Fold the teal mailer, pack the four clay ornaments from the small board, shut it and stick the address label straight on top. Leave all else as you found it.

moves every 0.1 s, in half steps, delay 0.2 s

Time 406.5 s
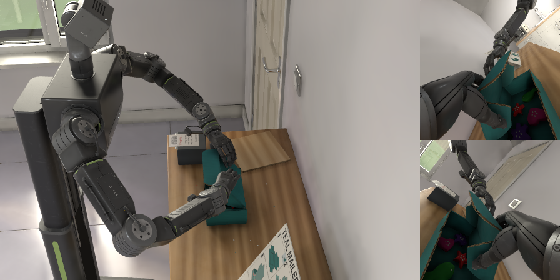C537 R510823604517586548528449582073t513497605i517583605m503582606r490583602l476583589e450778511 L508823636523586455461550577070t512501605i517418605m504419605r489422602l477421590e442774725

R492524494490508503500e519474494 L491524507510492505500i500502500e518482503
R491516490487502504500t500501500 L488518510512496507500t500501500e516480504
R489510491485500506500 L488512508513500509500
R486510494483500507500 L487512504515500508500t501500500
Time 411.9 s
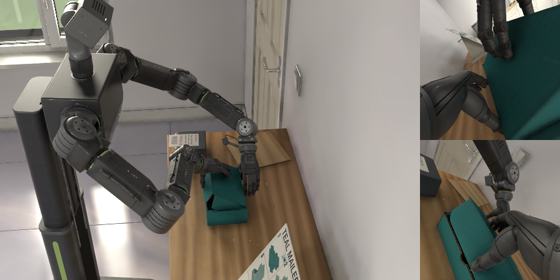C537 R502828621515598510581482555076t514494604i518583605m503582606r490583602l476583589e466776529 L528841629493599485487514598081t512510603i517411604m504410605r489410602l476412586e471778696

R517516501497500503500
R507522502493500512500t497507501
R496522501488500518500
R485518500485500521500e525480522 Lt501500500i501499500
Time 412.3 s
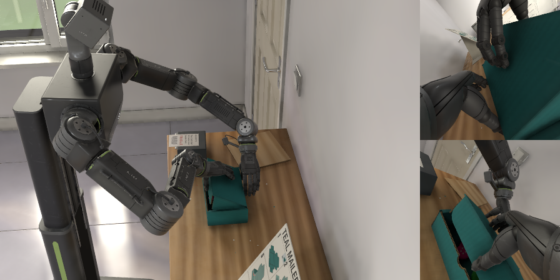C537 R504831622514599510581483555076t513495604i518583605m503582606r490583602l476583589e466777531 L528841629493599485487514598081t512510603i517411604m504410605r489410602l476412586e471778696

R471518500481500526500e526478524 Li502499500
R463518500479498529500t497508501
R467514501t497507501i500494502m501494501
R477506500491498513500i500495502m502492501 Li499500500
